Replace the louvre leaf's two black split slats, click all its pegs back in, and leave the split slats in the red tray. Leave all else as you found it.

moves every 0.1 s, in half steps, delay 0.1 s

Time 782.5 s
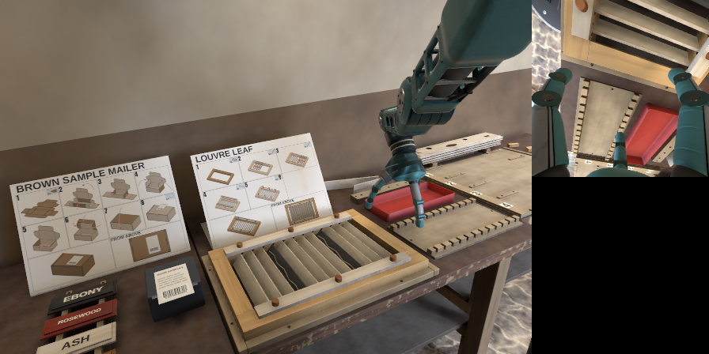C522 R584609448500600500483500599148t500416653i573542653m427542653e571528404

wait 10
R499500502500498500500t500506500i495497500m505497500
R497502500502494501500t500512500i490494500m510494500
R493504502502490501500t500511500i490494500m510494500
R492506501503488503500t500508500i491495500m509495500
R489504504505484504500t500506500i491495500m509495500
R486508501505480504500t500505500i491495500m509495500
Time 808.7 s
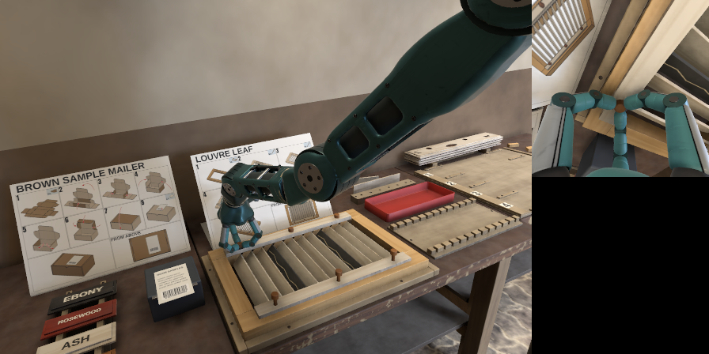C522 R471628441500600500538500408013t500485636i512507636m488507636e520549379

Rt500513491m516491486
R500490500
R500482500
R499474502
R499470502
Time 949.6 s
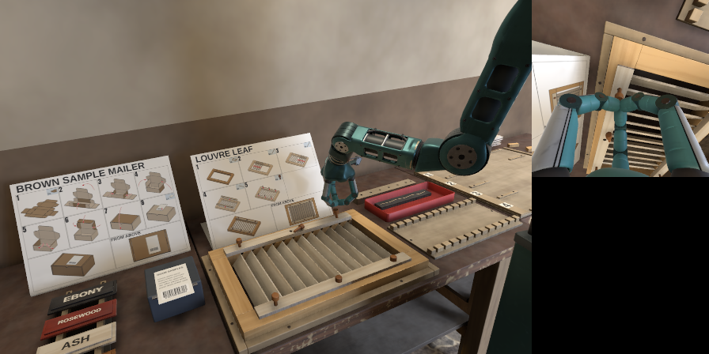C522 R545616471500600499512499401000t500491637i506503637m493504637e600558415

Ri498499498
Rm503498498
hold
Rt500502499m502499498
R500502500
R497510500
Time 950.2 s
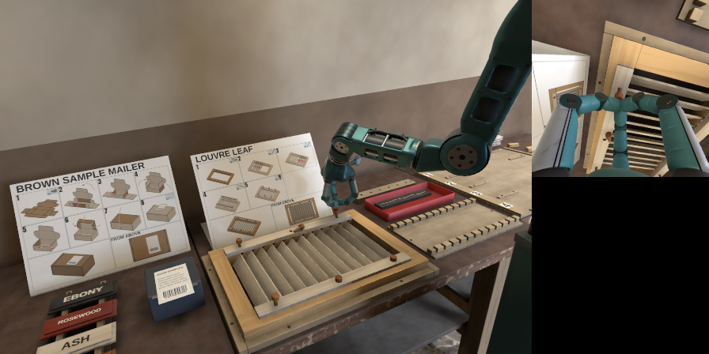C522 R545616471500600499512500401000t500491636i506504636m493504637e601558415

R496518499
R496524499
R497526500t500502499
R500526503
R504524501t500504498i495497497m505497496
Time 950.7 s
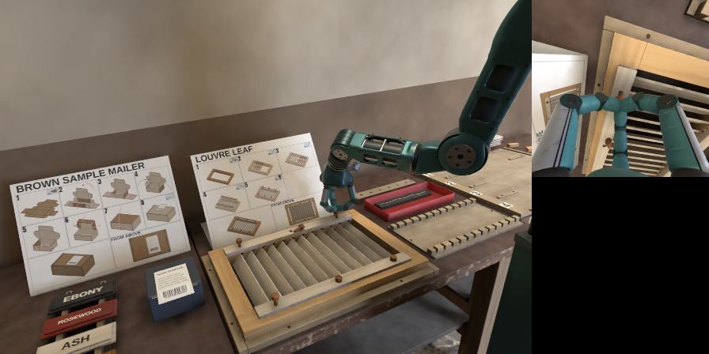C522 R544621471500600500512500401000t500491636i506504636m493504637e600558415

R506526499t500507495i490494493m510494492
R503528500500500500500t500510493i487492490m514492489
R501530498
R500526500
Ri486492490
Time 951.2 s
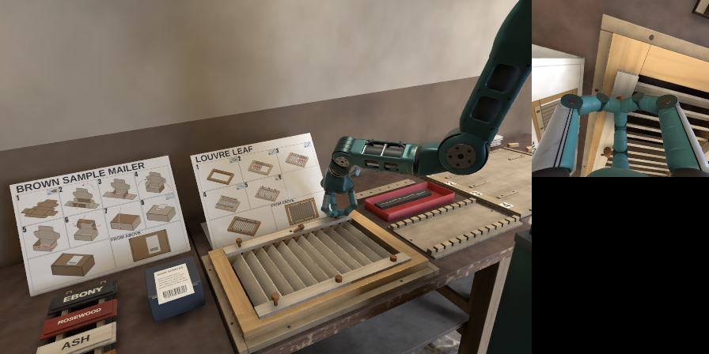C522 R545625471499600500512500401000t500493635i506503635m494504635e600558415

Rm514492490
hold
hold
hold
R500506500
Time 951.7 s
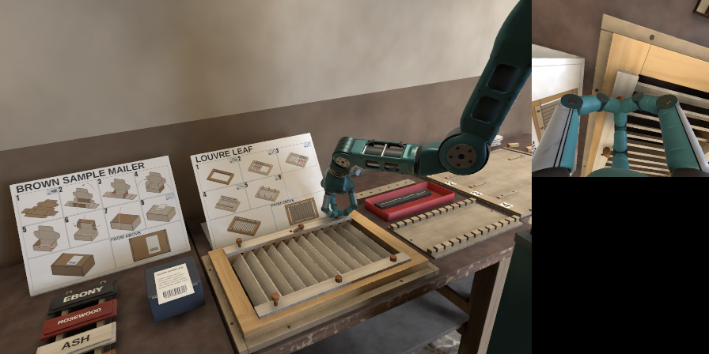C522 R545625471499600500512501401000t500493635i506503635m494504635e600558415

R497490500
R487466497500494497500t500509494
R471446489500488500500i485492489m514492489
R447446477500478500500
R423460467500468500500
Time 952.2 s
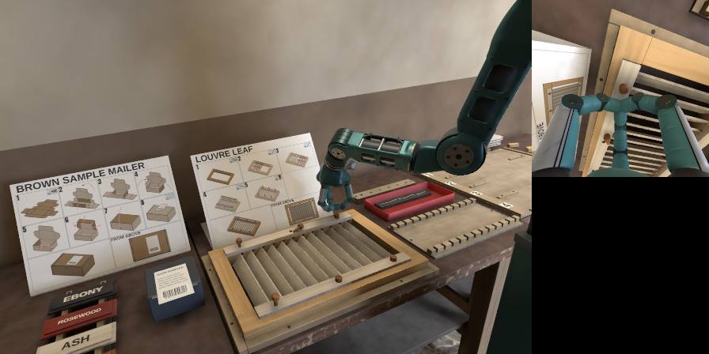C522 R541618470500600500518500402000t500493636i506503636m494503636e599558415

R404478462500462500500
R395494460500458500500
R398504460500458500500
R407508462499462502500t500506496i490494493m510494493
R432508469499472502500t500501499i496497498m504498498
